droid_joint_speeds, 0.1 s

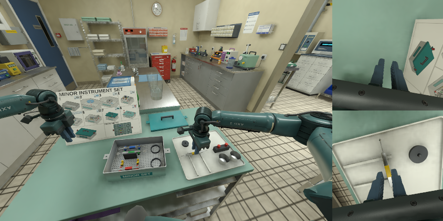R joints 77 55 -91 110 -101 82 -35, 422 -237 48, 1 -1 -100, 100 2 1, 18. L joints 103 44 -115 71 -76 78 107, 562 337 124, 1 0 -100, 99 -11 1, 16. Torso joints 430. Base. Camera 116 -19 517, 81 -18 -56, -22 -98 0

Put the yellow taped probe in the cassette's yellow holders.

[-0.13, -0.01, -0.06, -0.04, -0.13, -0.13, 0.01, 0.84, 0.00, 0.00, 0.00, 0.01, 0.00, 0.00, 0.00, 0.86, 0.000, 0.000, 0.000, 0.00]
